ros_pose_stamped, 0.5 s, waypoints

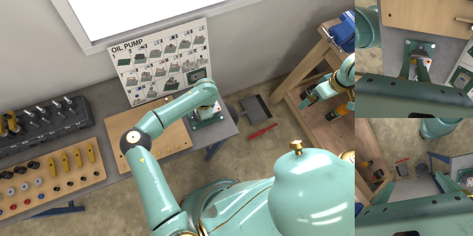R 310 -381 235, 0 0 -100, 0 100 0, 110. L 467 -4 92, 0 0 -100, 100 -9 0, 19. Base. Camera 189 211 953, 33 -13 -94, -38 -93 0
right_pose: {position: {x: 0.3098, y: -0.3813, z: 0.2355}, orientation: {x: 0.000, y: -1.000, z: 0.000, w: 0.000}}
right_gripper: {position: 0.1100}
left_pose: {position: {x: 0.4668, y: -0.0043, z: 0.0924}, orientation: {x: 0.738, y: 0.674, z: 0.000, w: 0.001}}
left_gripper: {position: 0.0189}
base: {forward: 0.0000, left: 0.0000, turn_left: 0.000}

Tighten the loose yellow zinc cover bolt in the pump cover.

right_pose: {position: {x: 0.3099, y: -0.3811, z: 0.2356}, orientation: {x: 0.000, y: -1.000, z: 0.000, w: 0.000}}
left_pose: {position: {x: 0.4669, y: -0.0041, z: 0.0928}, orientation: {x: 0.282, y: 0.960, z: 0.001, w: 0.001}}
base: {forward: 0.0001, left: 0.0001, turn_left: 0.000}
